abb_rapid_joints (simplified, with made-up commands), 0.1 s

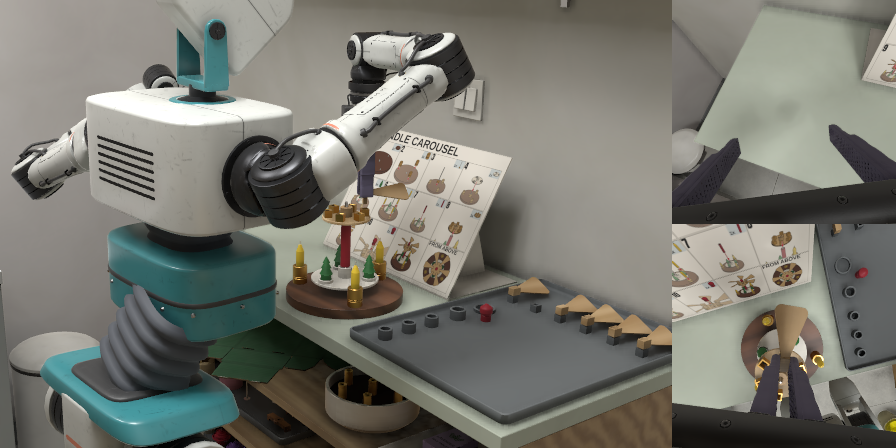R joints 119 6 -101 80 119 -88 101, 440 23 214, 1 0 -100, -50 -87 0, 12. L joints -18 64 47 133 -114 103 -142, 371 474 159, 47 17 -87, 34 -94 0, 128. Torso joints 305. Base. Camera -683 -1168 618, 64 72 -28, 75 -66 2
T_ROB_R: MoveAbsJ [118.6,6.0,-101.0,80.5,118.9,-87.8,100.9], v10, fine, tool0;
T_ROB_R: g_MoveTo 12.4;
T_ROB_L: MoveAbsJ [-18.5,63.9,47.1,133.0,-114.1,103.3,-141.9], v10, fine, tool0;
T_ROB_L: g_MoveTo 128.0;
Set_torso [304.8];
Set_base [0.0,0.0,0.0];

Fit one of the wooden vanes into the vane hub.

T_ROB_R: MoveAbsJ [118.4,6.0,-101.1,80.6,118.8,-87.7,100.9], v10, fine, tool0;
T_ROB_R: g_MoveTo 0.0;
Set_base [-0.1,0.0,0.0];
